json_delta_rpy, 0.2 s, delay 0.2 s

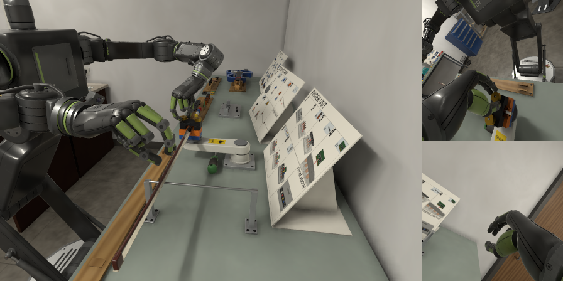R 540 -366 268, 72 -8 -69, 69 -9 72, 20, tips 15 29 124, 23 64 125, 7 65 125, -10 40 66, -22 39 59. L 464 99 168, 0 0 -100, 74 67 0, 22, tips 15 -29 124, 24 -66 125, 7 -65 125, -10 -43 56, -22 -42 51. Base. Camera 673 -737 470, -12 90 -42, 99 14 1

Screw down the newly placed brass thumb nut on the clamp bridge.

{"right": {"position": {"x": -0.1, "y": 0.5, "z": 0.2}}, "left": {"position": {"x": -0.5, "y": 0.7, "z": 0.6}, "rotation": {"roll": 0.3, "pitch": 0.1, "yaw": 23.4}, "grip": 0.26, "ring": {"ring_x": 0.2, "ring_y": 2.3, "ring_z": 3.4}, "little": {"little_x": -0.4, "little_y": 1.0, "little_z": 1.0}}}
